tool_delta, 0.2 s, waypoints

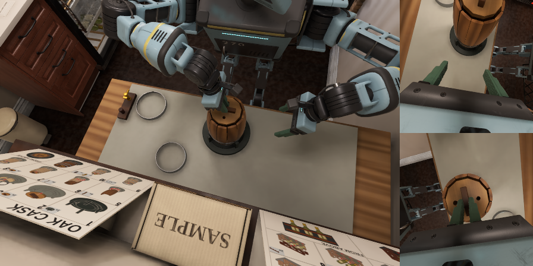R 12 669 347, 30 95 -7, -26 1 -97, 13. L 197 688 292, -47 87 14, 28 -1 96, 84. Base. Camera 929, -10 93 35, 99 11 0

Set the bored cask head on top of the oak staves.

R495501516500500500487 L500500500 B500500500
